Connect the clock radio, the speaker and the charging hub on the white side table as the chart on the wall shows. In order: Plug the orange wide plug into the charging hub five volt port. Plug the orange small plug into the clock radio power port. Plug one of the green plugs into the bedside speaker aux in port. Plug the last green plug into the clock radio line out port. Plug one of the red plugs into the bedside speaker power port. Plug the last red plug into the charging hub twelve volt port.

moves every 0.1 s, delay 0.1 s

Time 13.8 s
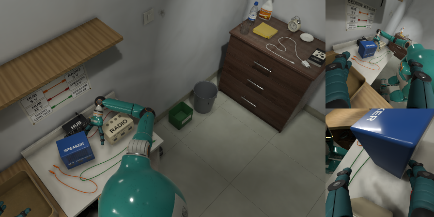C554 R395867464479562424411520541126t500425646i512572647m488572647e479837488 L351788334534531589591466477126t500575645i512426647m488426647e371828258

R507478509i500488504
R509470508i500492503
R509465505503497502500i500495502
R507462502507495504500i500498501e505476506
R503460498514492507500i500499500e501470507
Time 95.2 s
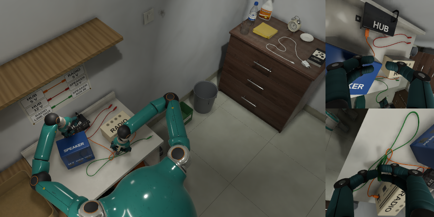C554 R437860441477597509404476515002t500488630i512507631m488509631e513794481 L372841467517591538552459575022t500520629i512481630m488481631e358813375

R466505480502485503500
R466507480501485503500
R466509480500485502500
R465510481499485502500e470507489
R465510481499485502500
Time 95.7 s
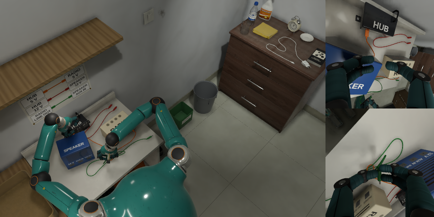C554 R419864430470595504405471487002t500488630i512507631m488509631e494799477 L372841467517591538552459574022t500520629i512481630m488481631e358813375

R466509481500485503500
R466511482500486503500
R465514485500488503500
R465517490500491502500
R467519494500493502500
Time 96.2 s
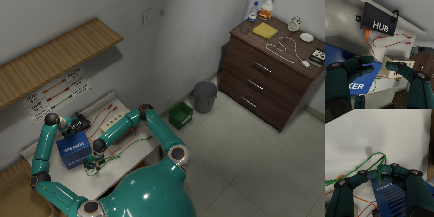C554 R400870420467594496413467464002t500488630i512507631m488509631e479804470 L372841467517591538552459574022t500520629i512481630m488481631e358813375

R471519498499495502500
R476518501
R482515503500499501500
R487511502
R493507502
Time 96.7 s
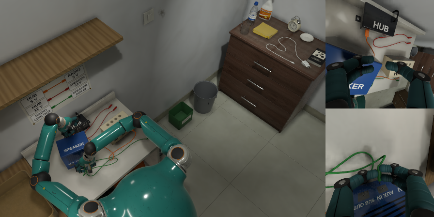C554 R386880420466594493416466459002t500488630i512507631m488509631e470812463 L372841467517591538552459574022t500520629i512481630m488481631e358814375

hold
R500500500
hold
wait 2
R499500501 L500502500
R497499503500501500500e498496499 L500504500
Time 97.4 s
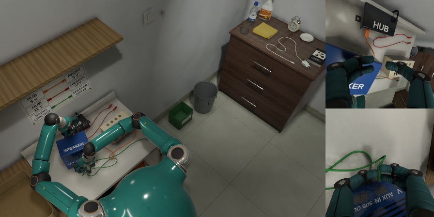C554 R385881420465594493416466459002t500488630i512507631m488509631e470813462 L372841467517591539552458574022t500520629i512481630m488481631e358814375

R496499505 L500508499
R496499506499501499500 L500510499
R496499505 L500512499
R497499503499501500500 L501511499
L501509499
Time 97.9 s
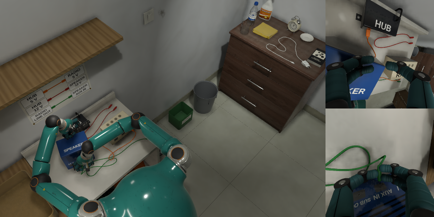C554 R383880423466594493415466460002t500488630i512507631m488509631e469812461 L372845467517591539552459574022t500520629i512481630m488481631e358816374

L500505500
L500503500
hold
hold
L500501500
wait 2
L500503500
R499500501501500500500 L500506500
R498500503 L500508500m500499500
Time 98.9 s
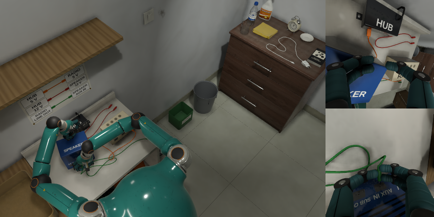C554 R383880423466594492415466461002t500488630i512507631m488509631e469812461 L372848466517591538552459575022t500520629i512481630m488482630e358817373

R498501504 L500510500
R497501507
R496500508 L501509501m500497502
R497500507 Lm500496503
R498500505 Lm500495504
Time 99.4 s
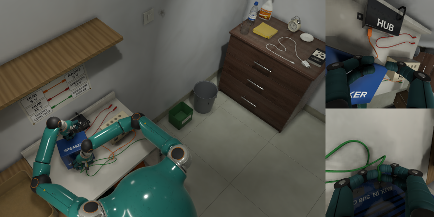C554 R382880425466594493415466461002t500488630i512507631m488509631e469813461 L372848466516591538553460575020t500520629i512481630m488484628e358817373

R498500505 Li500499501
Lm500494504
Lm500494504
Lm500494504
Lm500494504
R498500504
R497500506 Lm500493504
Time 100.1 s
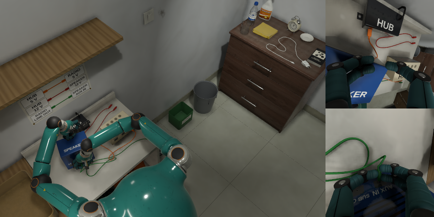C554 R382880426466594493415466461002t500488630i512507631m488509631e469813461 L372848466516591538553460575021t500520629i512481631m488483630e358817374

R496500508
R496500509 Lm500493504
R495499511
R495499513 Lm500493504
R494499514
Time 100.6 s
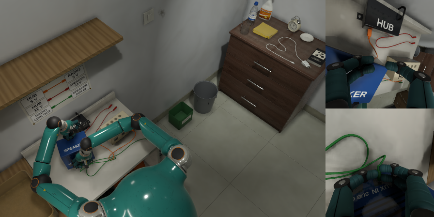C554 R381880427466594492415466460002t500488630i512507631m488509631e469813461 L372848466516591538553460575021t500520629i512481631m488483631e358817374

Lm500492503
R496499510t500516489i500487492m500486492 Lm500492503
hold
hold
Lm500492503
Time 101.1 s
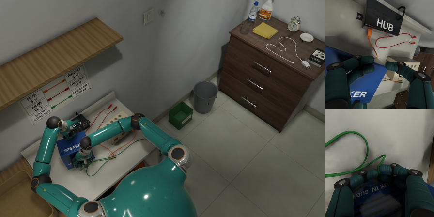C554 R380880428466594492415466460002t500488630i512506631m488508631e469813461 L372848466516591538553459574022t500520629i512481631m488482631e358817374

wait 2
R497500508
R498500506
R499500503
R500500501
R501500499
R502500497
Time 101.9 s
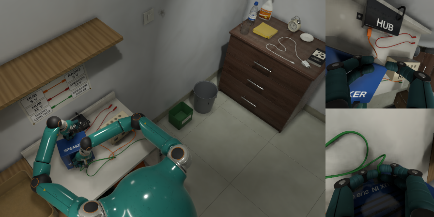C554 R380880428466594493415466461002t500488630i512506631m488509632e469813461 L372848466516591538553460575022t500520629i512481631m488482631e358817374

Lm500492502
R501500497
hold
Lm500492503
Rt500516488
Rt500511492i500492494m500491493 L500508500m500492504
Rt500501498i500503498m500501497 L500505500
Rt500493500i500510499m500508498 L500501500
Rt500492500i500511500m500509499 L499496499
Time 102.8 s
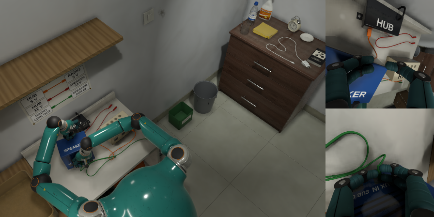C554 R381880428466594493415466461003t500489630i512507631m488509632e469813461 L372848466517591537553460575022t500520629i512481631m488481631e358817374

R500498498t500492500 L499488498
R501497499t500497499m500504500 L498480497m500498501
R503493500i500501500m500501500 L499476497m500505498
R506489500t500501500 L499477496m500506497
R508484498e505487505 L499482497
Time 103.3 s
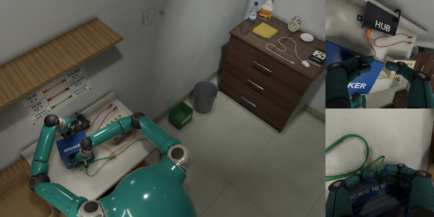C554 R381879427466594493415466461020t500481629i512518631m488518630e469812462 L372840465517591538552459575025t500520629i512481631m488475634e358813373

R509481496e506485506 L499488498m500503498
R508484496e505488505 L499494499
R507489497
hold
hold
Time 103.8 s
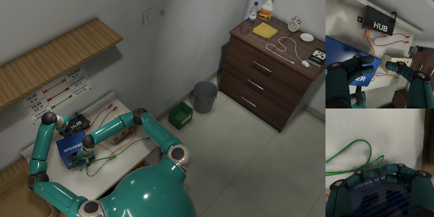C554 R386870426465594493415466461019t500482629i512518631m488518630e472806464 L372834464517591539552458574022t500520629i512481631m488481630e357810373

R500501500
hold
R501500500t500498500i500501500m500501500
R505498500500502500500
R510496500500504501500t500499500
R518493500501507502500
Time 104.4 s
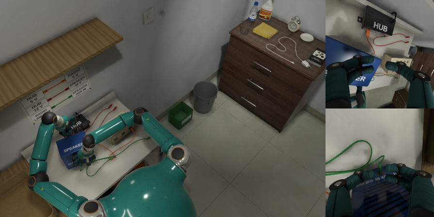C554 R387869426466594494414466462021t500480629i512518631m488518630e473806465 L372834464517591539552458574022t500520629i512481631m488481630e357810373

R526491500501511502500
R534488500501514503500
R541486501501517503500
R544487504500518502500
R544489508498519501500e529490514
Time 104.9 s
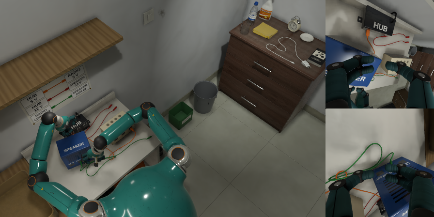C554 R402864427461592503410462480021t500480629i512519631m488519630e483801472 L372835464517591539552458574022t500520629i512481631m488481630e357810373

R543493514496519499500e533491514
R541496520495518497500
R540499525495518495500
R540502528494519493500
R539502529494519493500
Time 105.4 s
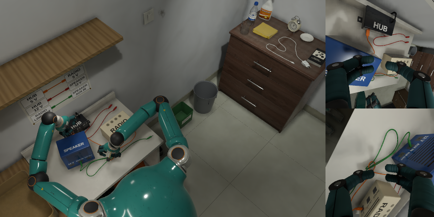C554 R425860436465593510408464515021t500480629i512519631m488519630e501798479 L372835464517591539552458574022t500520629i512481631m488481630e357810373

R538502529494518493500
R538503530495518493500e538493503
R538505530496519492500
R538508531496518492500
R537513531497517492500
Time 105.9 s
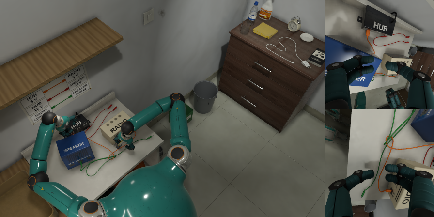C554 R446862452481598510416479549021t500480629i512519631m488519630e522796482 L372835464517591539552458574022t500520629i512481631m488481630e357811373

R536519531498516492500
R535523532498515492500
R534527532498514492500e521504496
R532529531499513491500
R527526527499511492500
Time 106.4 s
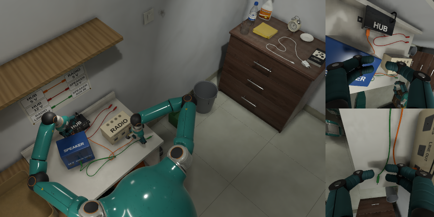C554 R466872469499600508432493573021t500480629i512519631m488519630e538798481 L372835464517591539552458574022t500520629i512481631m488481630e357810373

R522522521499509494500
R516514515500506496500
R510509509501504498500
R505504505501502499500
hold
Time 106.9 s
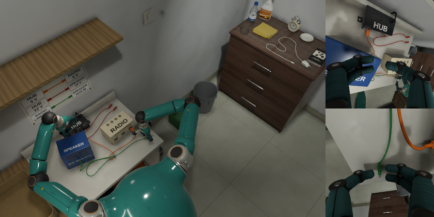C554 R477883480510599507443500582021t500480629i512519631m488519630e543801480 L372835464517591539552458574022t500520629i512481631m488481630e357810373

hold
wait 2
R501505500
R502510500
R502514500
R502514500
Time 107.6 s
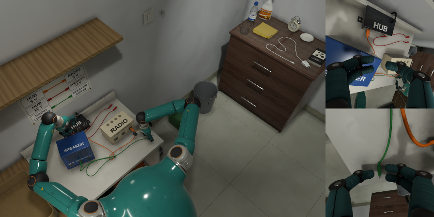C554 R478885480510599507443500582021t500480629i512519631m488519630e543802480 L372835464517591539552458574022t500520629i512481631m488481630e357810373

R501511500
R500508500
hold
hold
hold
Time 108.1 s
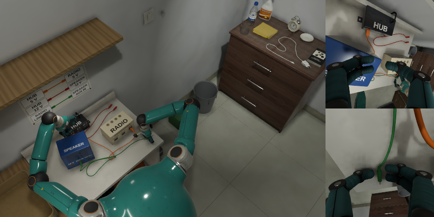C554 R478890480510599507443500582021t500480629i512518630m488519630e542804480 L372835464517591539552458574022t500520629i512481631m488481630e357810373

hold
hold
R500502500i500501501
R500503500
hold
R501503499
Ri500502502
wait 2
Rt500505500i500497501m500495500
Ri500496501
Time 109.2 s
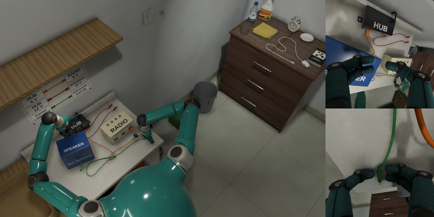C554 R478890480509599507444499583021t500481629i512518629m488519630e543804480 L372835464517591539552458574022t500520629i512481631m488481630e357810373

Rm500495500
Rt500503500i500497501m500495500
R501502500i500497501m500495500
Rt500503500i500497501m500495500
Ri500497502m500495500
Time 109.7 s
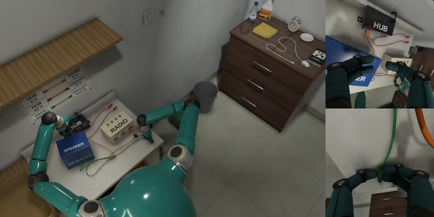C554 R478890480509599507443499582009t500487629i512513629m488511631e542804480 L372835464517591539552458574022t500520629i512481631m488481630e357810373

Rt500499501i500497502m500499500
Rt500498500i500497501
Ri500496501m500501499
Ri500496501
Ri500496501
